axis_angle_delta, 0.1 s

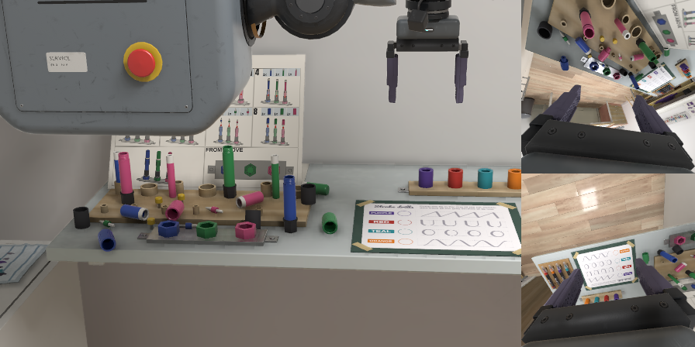R 307 -392 292, 0 0 -100, 0 100 0, 94. L 463 159 248, -27 -52 -81, 52 -79 33, 94. Base. Camera -1018 -364 621, 93 17 -33, 17 -98 -4

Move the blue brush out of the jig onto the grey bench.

right position: 0.0 0.0 0.0
left position: -0.1 2.3 -2.0; rotation: 0.19 0.53 0.82 15.2
base: 0.0 0.0 0.0
